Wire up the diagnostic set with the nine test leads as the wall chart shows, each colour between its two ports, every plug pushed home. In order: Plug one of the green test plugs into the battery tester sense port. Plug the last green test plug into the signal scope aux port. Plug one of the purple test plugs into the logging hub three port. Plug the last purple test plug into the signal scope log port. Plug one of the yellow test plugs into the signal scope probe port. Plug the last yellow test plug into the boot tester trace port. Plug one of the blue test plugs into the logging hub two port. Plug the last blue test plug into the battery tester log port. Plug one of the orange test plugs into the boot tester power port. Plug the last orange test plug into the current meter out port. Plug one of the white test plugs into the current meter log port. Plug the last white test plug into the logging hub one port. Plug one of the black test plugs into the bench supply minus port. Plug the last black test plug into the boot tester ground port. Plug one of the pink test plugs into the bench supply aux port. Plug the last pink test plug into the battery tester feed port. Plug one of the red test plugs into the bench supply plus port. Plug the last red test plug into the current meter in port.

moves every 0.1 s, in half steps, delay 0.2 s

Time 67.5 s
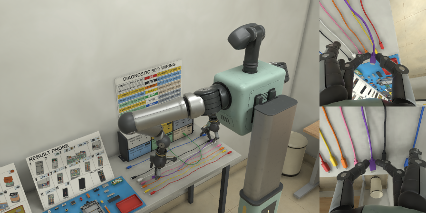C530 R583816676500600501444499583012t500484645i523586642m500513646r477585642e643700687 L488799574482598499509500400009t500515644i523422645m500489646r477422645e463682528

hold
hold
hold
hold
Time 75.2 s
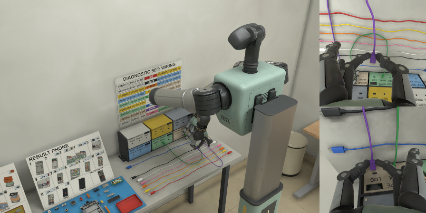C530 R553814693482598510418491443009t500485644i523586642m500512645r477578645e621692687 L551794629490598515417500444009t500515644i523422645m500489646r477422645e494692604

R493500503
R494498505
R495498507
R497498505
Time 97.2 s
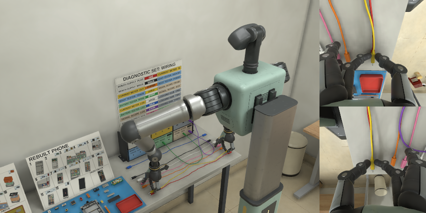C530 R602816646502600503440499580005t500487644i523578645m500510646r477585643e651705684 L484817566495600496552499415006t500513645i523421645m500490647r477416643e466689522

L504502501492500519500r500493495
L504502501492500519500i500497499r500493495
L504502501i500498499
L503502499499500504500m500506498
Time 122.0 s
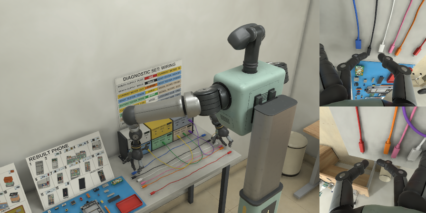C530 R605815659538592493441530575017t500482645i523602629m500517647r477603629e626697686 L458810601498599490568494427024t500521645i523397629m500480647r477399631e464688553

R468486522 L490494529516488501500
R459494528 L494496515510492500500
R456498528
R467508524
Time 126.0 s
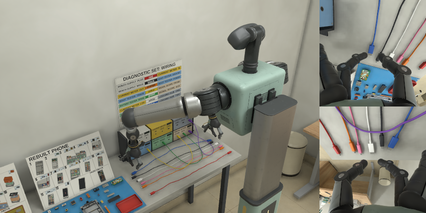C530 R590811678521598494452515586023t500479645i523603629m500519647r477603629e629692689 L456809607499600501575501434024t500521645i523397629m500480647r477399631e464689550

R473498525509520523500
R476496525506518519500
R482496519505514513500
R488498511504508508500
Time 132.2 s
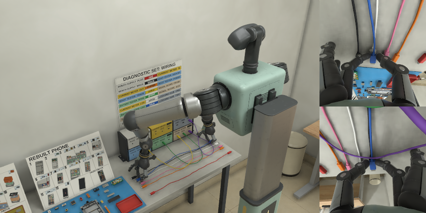C530 R579819676516598513443498582010t500484644i523587641m500512646r477587641e622701683 L464819592482598489558502419010t500516645i523413641m500488647r477413641e465693551

R511460481500480500500i500494503 L515460488500524500500i500503501r500505503
R523456463499474502500t500522489i500496502r500495502 L524456472500530500500i500504502r500505503
R541464440497470501500i500497501m500466479r500496502e521478512 L537462450498532499500e488468451
R553474425498470499500i500497501e519486508 L550470430499532497500i500504502r500503501e493472439
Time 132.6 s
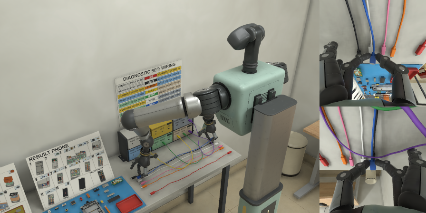C530 R580813673514598515434498575009t500485644i523582644m500512646r477582643e623698685 L466813591481598492545502411009t500515644i523417643m500488646r477419643e464690547

R558478418498470499500e518498505 L554472421499532497500
R559478417497468501500e515502503 L554474421499532497500
R556478422497468501500e507504500 L552476427499532497500
R548478429497468501500e499504497 L552476438499532497500
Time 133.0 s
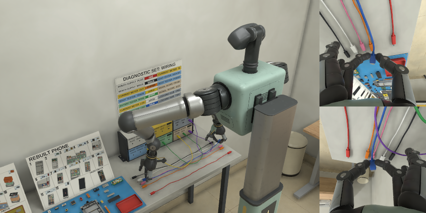C530 R591807657510598516418499558009t500485644i523578645m500512646r477578645e628695687 L476806576481598497522501402009t500515644i523421645m500488646r477423645e463683533

R532478446497466501500 L546474464499534497500e512490450
R507476471497464501500 L538476494498534499500e507500476
R480476501497464501500 L530478527498534499500
R460478523497466501500 L522480556498534499500
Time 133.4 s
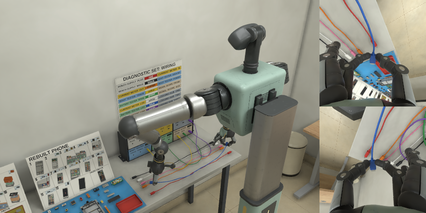C530 R599802643505599517406499534009t500485644i523578645m500512646r477578645e629696687 L486801565482598501496500400009t500515644i523421645m500488646r477422645e465680518

R446478536497466501500 L518480573500534500500
R440476542498464503500 L518480577500534500500
R441476540498464503500 L518480577500534500500
R440474542498464503500e494460508 L519478578500534500500
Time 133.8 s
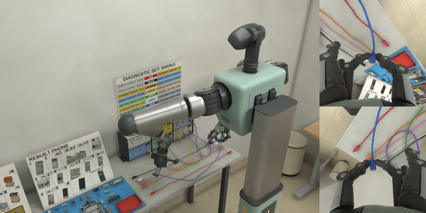C530 R589797648500599515400498508009t500485644i523578645m500512646r477578645e628690689 L491796578483598506471500404009t500515644i523421645m500488646r477422645e463681524

R440474542498464503500 L519478578500534500500
R436474544498464503500 L517478582500534500500e499494579
R438474545498464503500 L517478582500534500500
R435474545498464503500 L517478584500534500500
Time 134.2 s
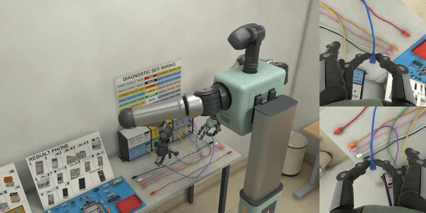C530 R573791659493599512403496477009t500485644i523578645m500512646r477578645e626680691 L495792598486598510444500417009t500515644i523421645m500488646r477422645e462681543

R430472549499466504500 L520478588500532500500
R426470551501468503500e469470496 L520476588500530500500
R425476553499472502500 L519476583502526501500
R431486552499480502500 L515480573502518501500
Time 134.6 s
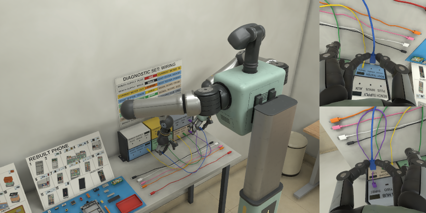C530 R557785670488599509412493452009t500485644i523578645m500512646r477578645e623674691 L498787617489599513425500434009t500515644i523421645m500488646r477422645e463680559

R448502544499488502500 L514484558500514500500
R465514537499494502500 L512488542500510500500e514490543
R478522529 L507492522
R483524525
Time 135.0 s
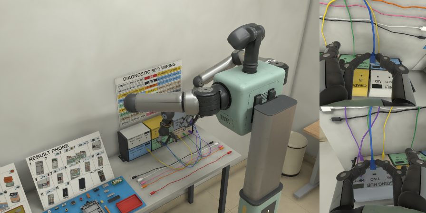C530 R545786681486599506418492443009t500485644i523578645m500512646r477578645e616674689 L501784631490598514418500443009t500515644i523421645m500488646r477422645e466678570

R488520518502500501500 L501498498
R491516513 L501498498
L501498498500502500500
hold
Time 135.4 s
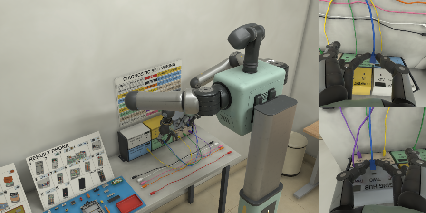C530 R541791685486599507418492443009t500485644i523578645m500512646r477578645e613677688 L501783632490598515418500443009t500515644i523421645m500488646r477422645e466678571

R503498499
hold
R503498499t500524487m500463476
R498498503498500499500t500526486m500460473
R495496507t500527485m500460472
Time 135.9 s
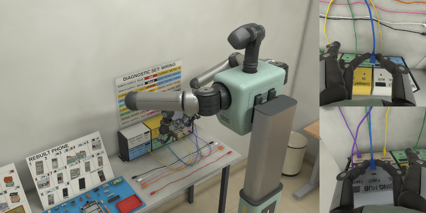C530 R541791686486599507418492443009t500485644i523578645m500512645r477578645e613678688 L501783632491598515417500444009t500515644i523421645m500488646r477422645e466678571

R494496508498500499500
R494498508
R494498508
R495498507
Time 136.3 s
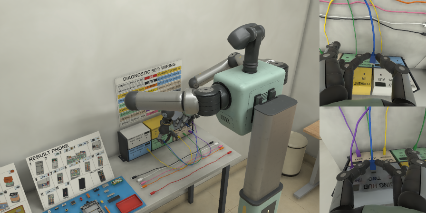C530 R540791688487599506418492443009t500485644i523578645m500512645r477578645e611678687 L501783632491598515417500444009t500515644i523421645m500488646r477422645e466678571

R498498506
R498498506500500500500 Lt500478489i500501500m500536477
hold
R499498504 L503500499
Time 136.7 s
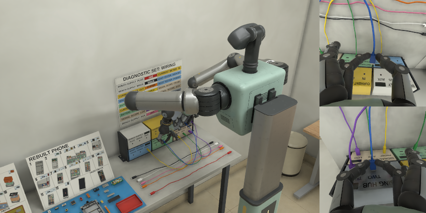C530 R539791689487599505419492443009t500485643i523578645m500512645r477578645e610678687 L501783632491598515417500444009t500515644i523422645m500488646r477422645e466678571

hold
hold
R498498503502498501500
R495496507502496501500
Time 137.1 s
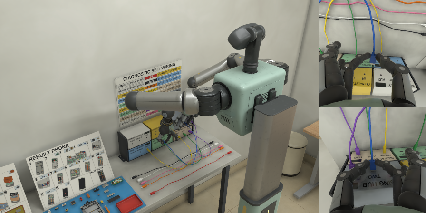C530 R539791689487599505419492443009t500485643i523578645m500512645r477578645e610678686 L501783632491598515417500444009t500515644i523423645m500488646r477422645e467678571

R495496507500496500500
R494496508500496500500
R493498510502496501500
R492498509
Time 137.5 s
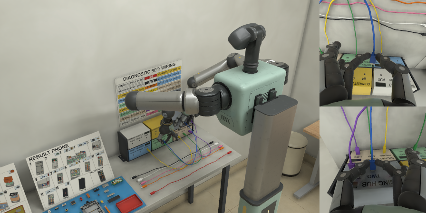C530 R538791689488599504420493440009t500485643i523578645m500512645r477578645e610678686 L501783632491598515417500444009t500515644i523423645m500488646r477422645e467678571

R490496510501496503500
R488496511501496503500
R487496513
R487496513502498501500
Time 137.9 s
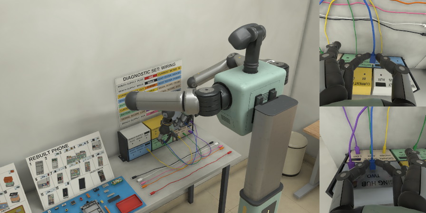C530 R538791690487599504422492438009t500485643i523578645m500512645r477578645e609678686 L502783632490598515417500444009t500515644i523423645m500488646r477422645e467678571

hold
hold
hold
R490496508502498504500
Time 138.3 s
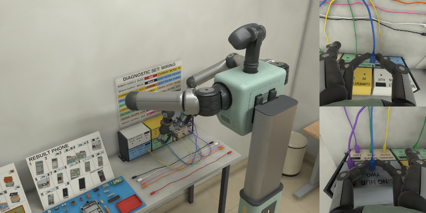C530 R537791690488599504423493437009t500485643i523578645m500512645r477578645e608678686 L501783632491598515417500444009t500515644i523423645m500488646r477422645e467678571

R489498509502496504500
Re488496497
hold
hold
hold
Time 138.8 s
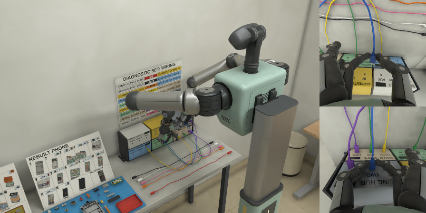C530 R537791690487599504424493436009t500485643i523578645m500512645r477578645e608677686 L502783632490598515417500444009t500515644i523423645m500488646r477422645e467678571

R496496502
R501496498t500519491m500469483
R501498498t500507498m500488496
R501498498t500499500m500499500
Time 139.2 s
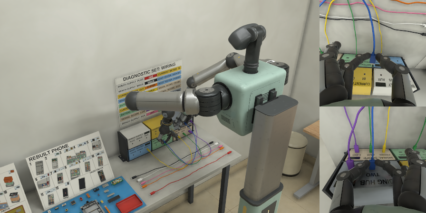C530 R537791690487599504424493436009t500485643i523578645m500512645r477578645e608677686 L501783632491598515417500444009t500515644i523423645m500488646r477422645e467678571

Rm500500499
Rt500499499m500500499
Rm500500499
Rt500498500m500502500
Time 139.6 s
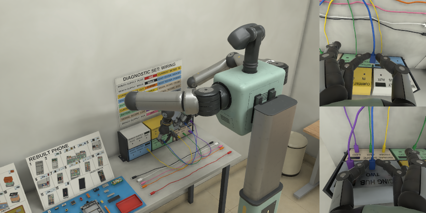C530 R537791690486599504424492436013t500483644i523578645m500514646r477578645e609677686 L501784632491598515417500444009t500515644i523423645m500488646r477422645e466678571

Rt500498500
Rt500498500
hold
Ri500511494m500503500r500511494
Rt500499501i500514492r500516491
R504496498t500499501i500514492m500503500r500518489
R506488495t500498501i500512492r500514490
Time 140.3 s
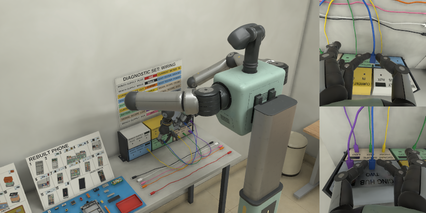C530 R537791690486599504424492436018t500480644i523580644m500516646r477580644e609676686 L501784632491598515417500444009t500515644i523423645m500488646r477422645e466678571

R509478487i500510493r500510493
R517464478i500508494r500506495
R527454468i500506495
R536452454501502498500i500504497r500502498
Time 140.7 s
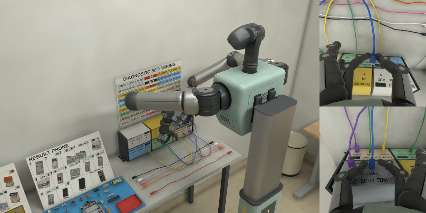C530 R538788688486599504424492436022t500479644i523597633m500519646r477600631e612674688 L501784632491598515417500444009t500515644i523423645m500488646r477422645e466678571

R545460448501508496500t500501500m500499500
R555480451502518494500m500497500e517486507
R563504458503526492500t500509497i500497502m500485495r500497503e514500505
R563518468504532491500t500502500i500499500m500499500r500501500e504512501
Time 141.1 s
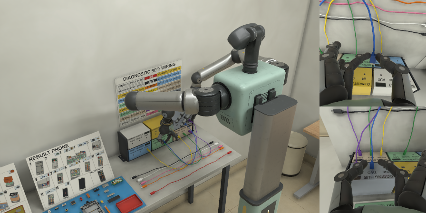C530 R547778679488599505421494439022t500479644i523603629m500519646r477602629e618669690 L501783632491598515417500444009t500515644i523423645m500488646r477422645e466678571

R560526473502534489500t500506498i500499500m500491497r500498502
R556526475502532489500t500498502i500502498m500506503r500501499
R555526477505532489500m500505502 L506498499
R555526477505532489500i500501500r500503497 L523502501
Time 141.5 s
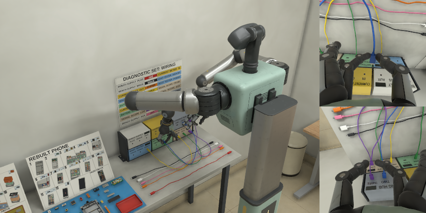C530 R560783672497599510408501460010t500484643i523601630m500511644r477601631e619672691 L501784632491598515417500444009t500515644i523423645m500488646r477422645e466678571

R555526477504534491500i500501500 L545508509503502499500
R555526477504534491500 L560508529505502496500
R556526478505532489500r500504497 L566508552505504496500
R553526478503532488500 L555512572505504496500
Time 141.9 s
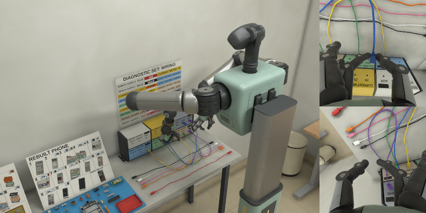C530 R572789667507599512402509485018t500481645i523603629m500517647r477600631e619678690 L508785633492598516417502445009t500515644i523423645m500488646r477422645e469681576

R553526478502532489500r500502498e496520495 L541520579505502496500e540520561
R555526477504532491500e489506495 L530540574504502498500e541522557
R553524476504534491500e487508494 L524560560504502498500
R553524476504534491500e499520494 L513566548
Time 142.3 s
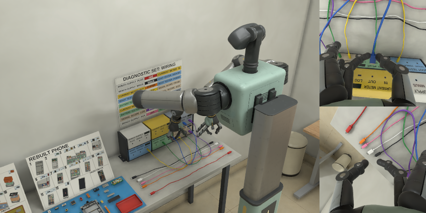C530 R584795662519598511402518510018t500481645i523603629m500517647r477603629e618682689 L518789650495598519416506447009t500515644i523423645m500488646r477422645e478685589

R556526475505532489500e506530495 L503562541503502499500
R558528474505532489500e511532495 L494552534
R560530476504532491500e517532497 L487542530
R560528476503530492500 L485530526
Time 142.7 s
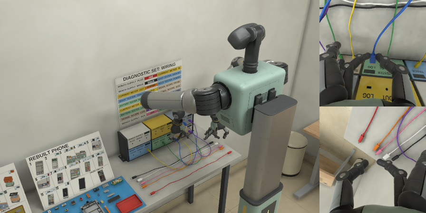C530 R596801657529595509410525535018t500481645i523603629m500517647r477603629e619688688 L521804661496598520415507448009t500515644i523423645m500488646r477422645e486694596

R558528474503528492500 L484524523
R549524478503522492500 L488518518
R538516483502516494500 L490514510
R520508489 L495506504
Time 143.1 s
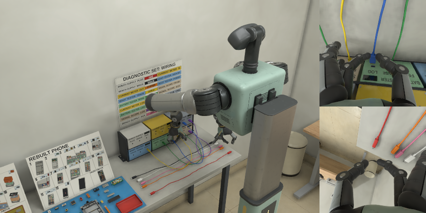C530 R608806652536593504420528553018t500481645i523603629m500517647r477603629e623693687 L518810666496598520415508448009t500515644i523423645m500488646r477422645e489696598

R506502495 Lt500478490m500537476
hold
hold
hold
